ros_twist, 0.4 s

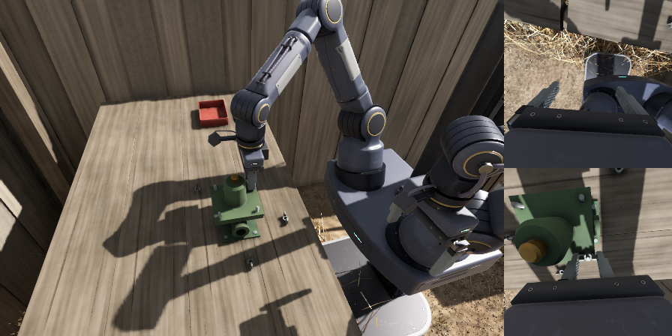R 444 -113 86, 0 0 -100, -9 -100 0, 33. L 220 220 173, 0 0 -100, 0 -100 0, 110. Base. Camera 607 440 641, -22 -72 -66, -96 29 0

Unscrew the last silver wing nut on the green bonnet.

right_twist: {linear: {x: 0.002, y: 0.000, z: 0.000}, angular: {x: 0.00, y: 0.00, z: 1.88}}
right_gripper: {position: 0.044}
left_twist: {linear: {x: 0.000, y: 0.000, z: 0.000}, angular: {x: 0.00, y: 0.00, z: 0.00}}
left_gripper: {position: 0.110}
cmd_vel: {linear: {x: 0.000, y: 0.000}, angular: {z: 0.000}}
